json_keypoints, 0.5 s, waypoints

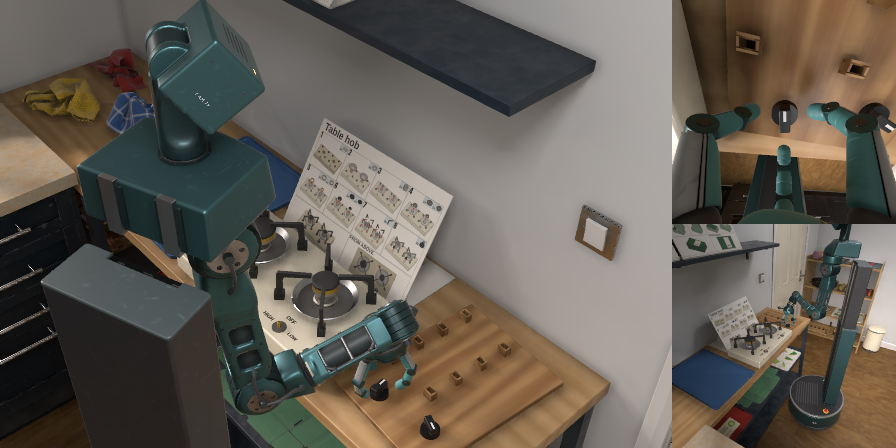R 345 -144 56, 0 0 -100, -69 -72 0, 64, tips 0 -40 153, 35 20 152, -36 21 152. Base. Camera -655 -604 1343, 68 38 -63, 49 -87 0
{"arm": {"points": [344.7, -143.4, 176.4, 373.9, -113.4, 56.3, 315.7, -174.4, 56.5], "thumb": [0.0, -40.3, 152.6], "index": [34.5, 19.9, 152.4], "middle": [-35.7, 20.6, 152.3]}, "base": [0.0, 0.0, 0.000]}

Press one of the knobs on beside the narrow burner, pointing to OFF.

{"arm": {"points": [345.2, -144.1, 178.6, 374.0, -114.3, 58.5, 316.3, -174.6, 58.7], "thumb": [0.0, -40.9, 152.5], "index": [34.2, 19.5, 152.3], "middle": [-35.1, 20.8, 151.9]}}
